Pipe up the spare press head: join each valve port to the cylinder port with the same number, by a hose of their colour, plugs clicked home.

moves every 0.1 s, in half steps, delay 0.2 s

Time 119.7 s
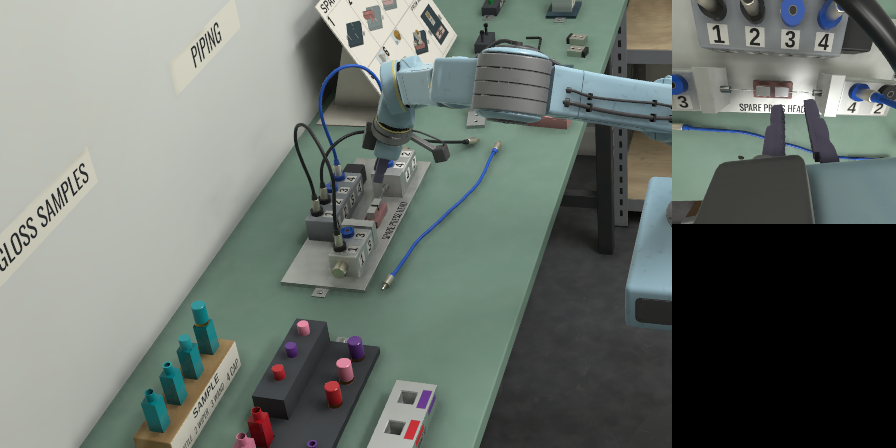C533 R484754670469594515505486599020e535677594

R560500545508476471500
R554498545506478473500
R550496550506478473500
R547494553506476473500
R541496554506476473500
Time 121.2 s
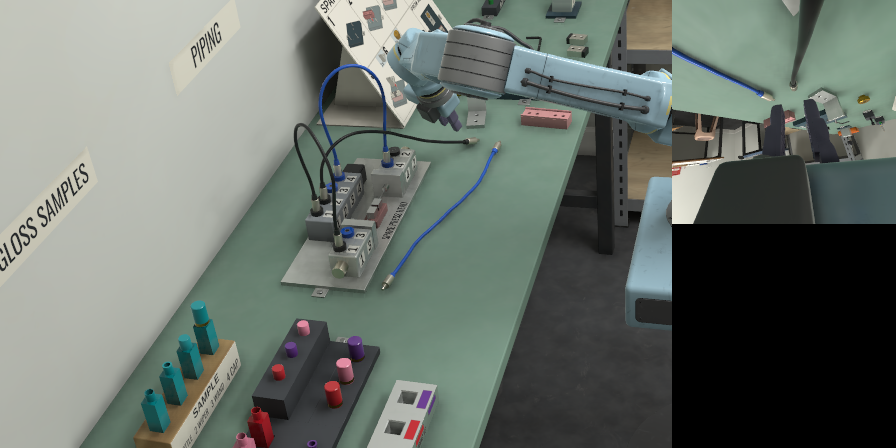C533 R520757714531589534433495574020e526681622

R507524510502492492500
R505516504501496496500
hold
R500502500
hold
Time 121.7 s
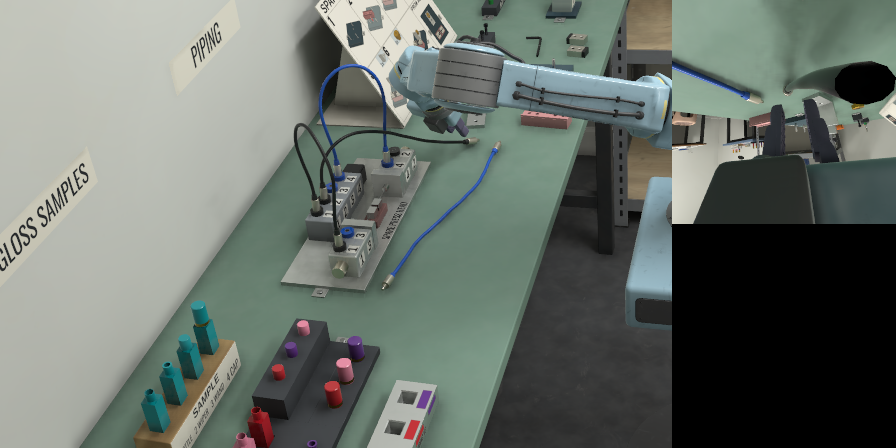C533 R523764718537585539427500568020e523688625

hold
R500502500500502500500
R501504502500506500500
R501510504502510501500
R503516505502514501500
R507520506501514498500
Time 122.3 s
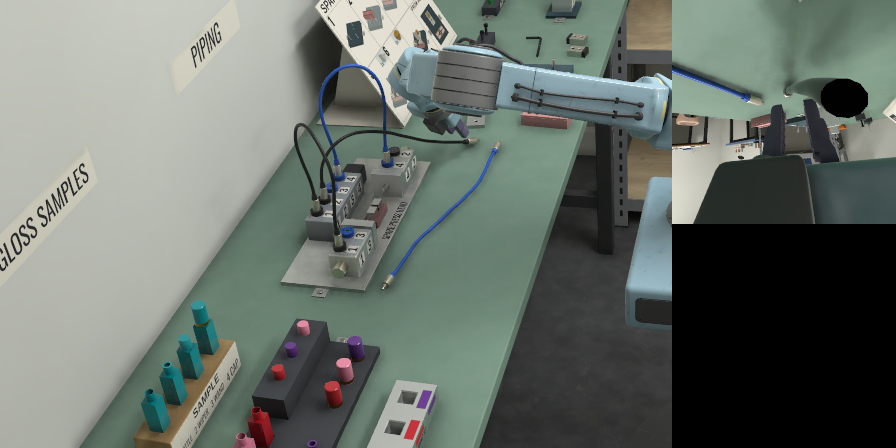C533 R523764718538584538429500570020e523689625

R510522509501512498500
R508520507500506500500
R507514506
R503508503
hold
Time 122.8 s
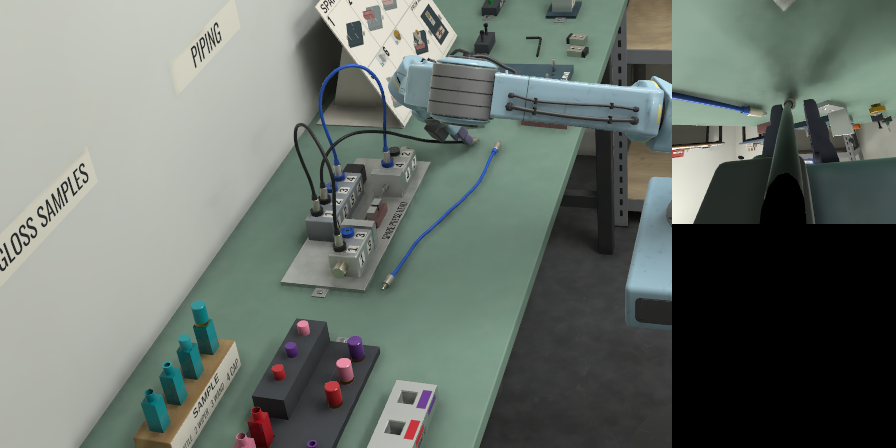C533 R525770720542584535436500577020e521695628

hold
hold
R500500500500500500479
hold
hold
hold
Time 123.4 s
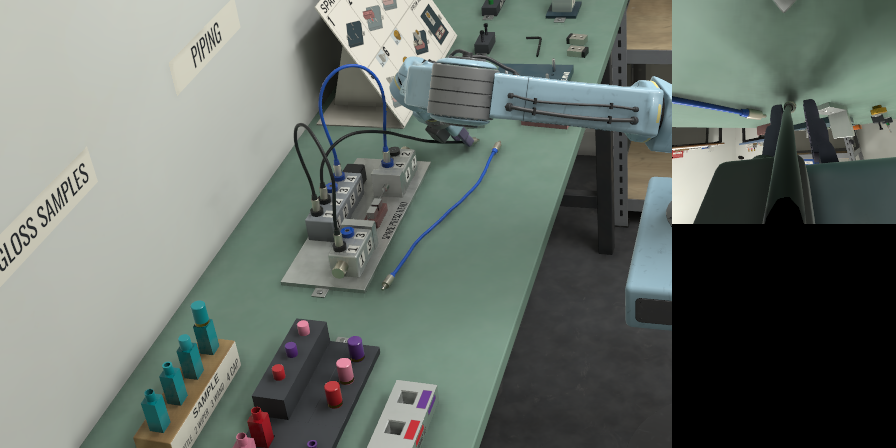C533 R525770720541584535436500577017e521695628

hold
hold
R500498500
R500490500499502502500e501498498
R500480500498504506500
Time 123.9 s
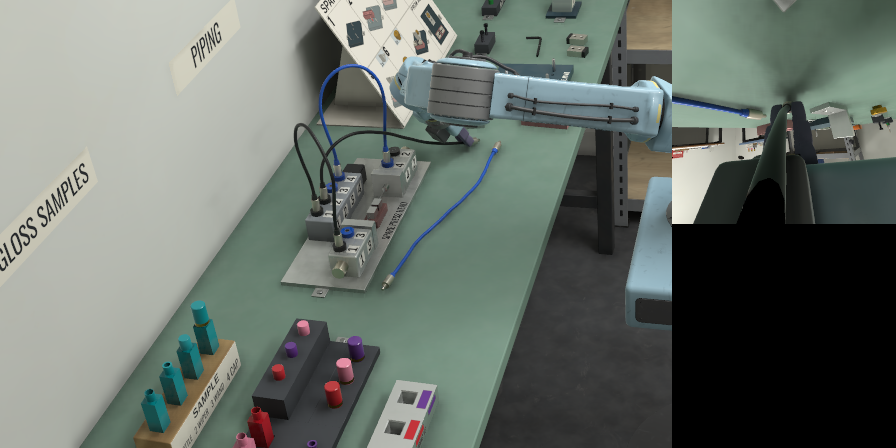C533 R525770720541584535436500577008e521695628

R497472497499508512500
R489466495497514518500
R479466488495518524500
R472470483494520527500
R468474480494522529500
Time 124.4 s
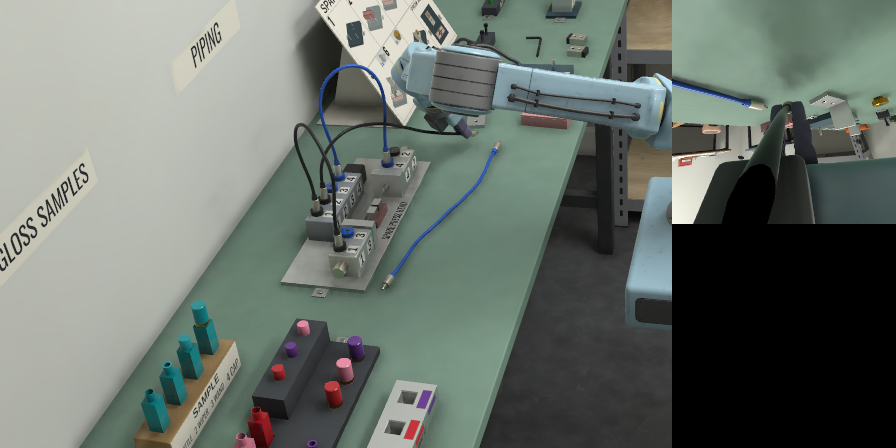C533 R524764720536588531441496581008e522690629

R466478482493522531500
R466478482495522532500
R466478482495522532500
R468478482494522529500
R469478485494522529500
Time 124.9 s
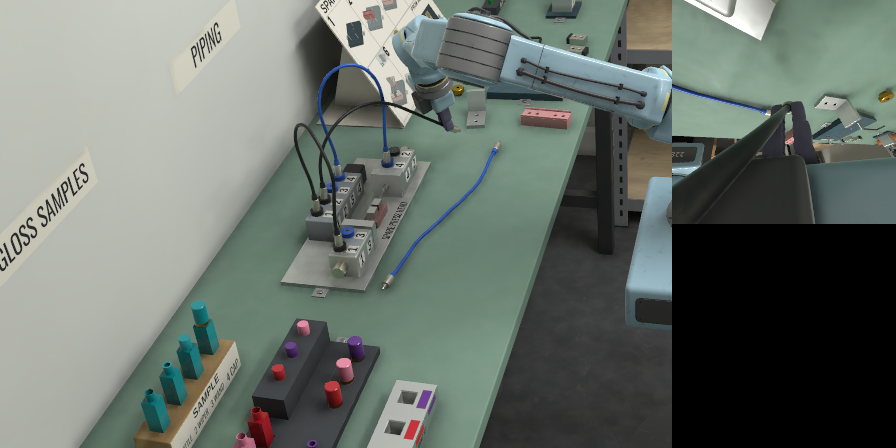C533 R515757715515597521461486591008e527679630

R469478485495522532500
R471480485495522532500
R471480485493522531500
R472480483494522529500
R472478483494522529500
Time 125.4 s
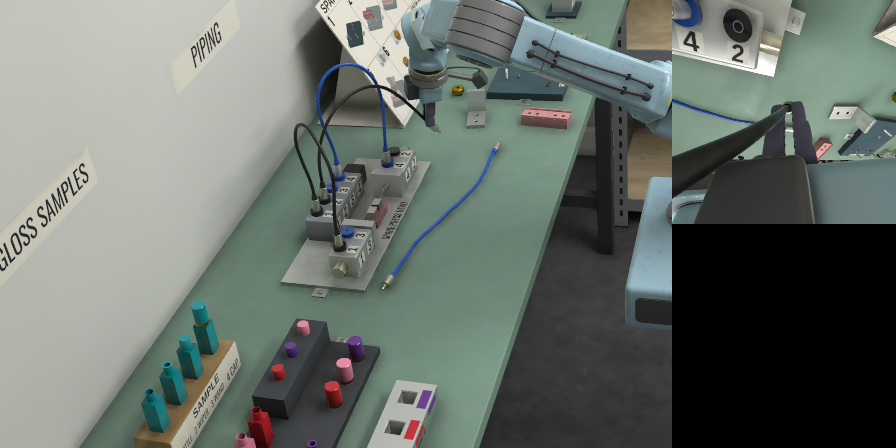C533 R507752710490598516486483598008e531671629

R472478483495522530500
R470478483495522530500e509490478
R469480478494522529500
R469484478494522529500
R470488483495522530500
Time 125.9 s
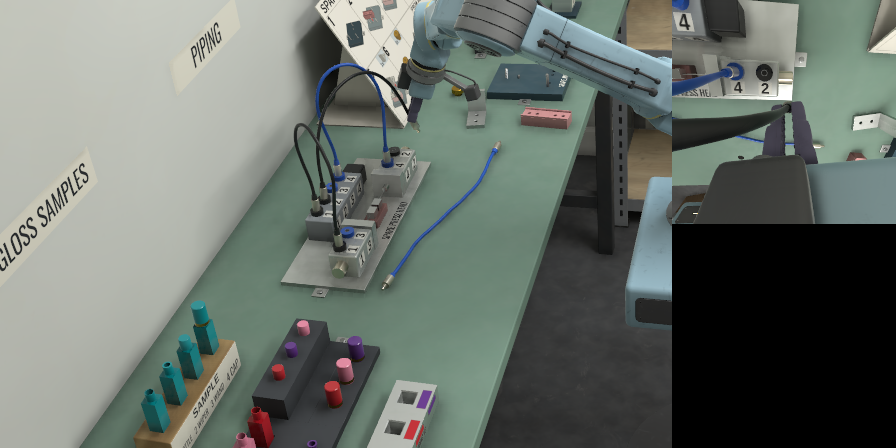C533 R498746706465593515511488599008e535666625

R472500488496520528500
R477512493495518524500
R484518497497512516500
R491518502500506508500
R496512501
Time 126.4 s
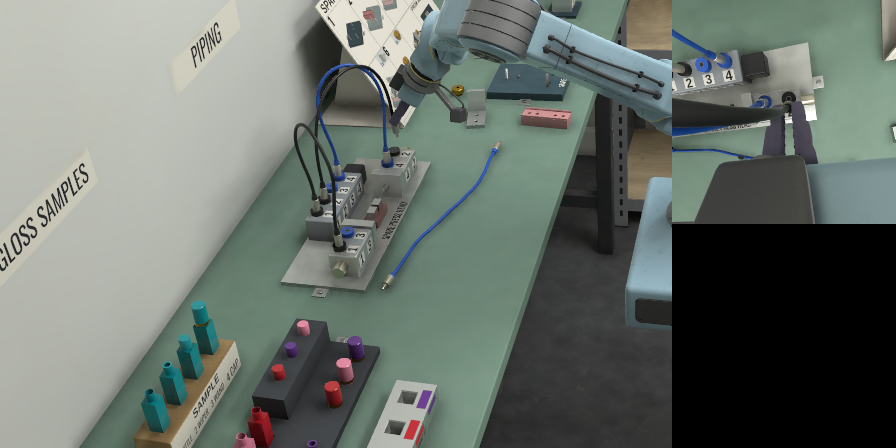C533 R490744702445581519532499595008e535666620

hold
hold
hold
R499508502498500501500
R499516502494500505500
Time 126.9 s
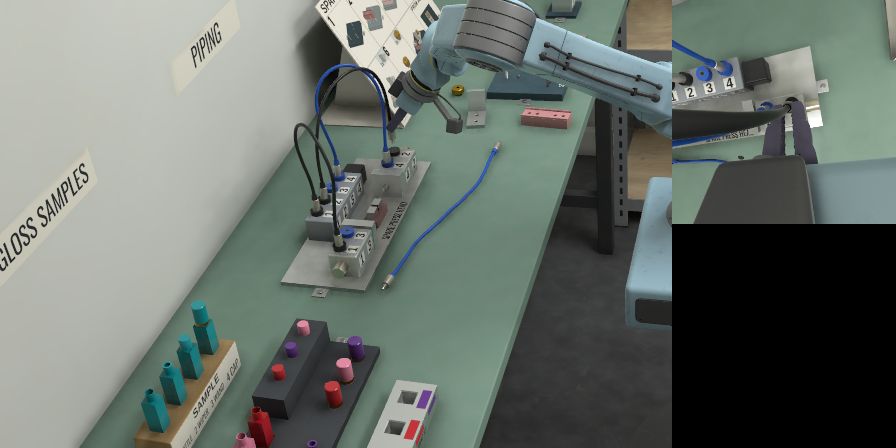C533 R489747702443579521534500594008e533669619

R499520502
R500518500
R500518500
R500520500
R500528500497500497500e493510508
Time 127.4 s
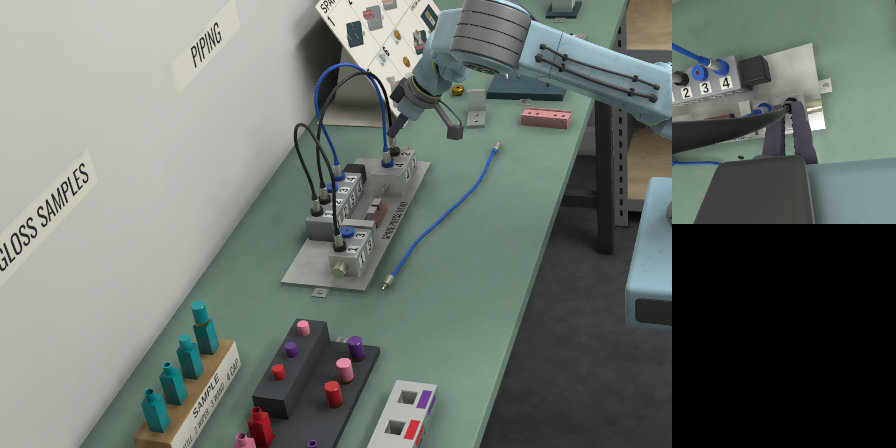C533 R489750702441579519534503594008e532671621

R500532500497500495500
R501538498
R499544498498500493500
R499544498
hold
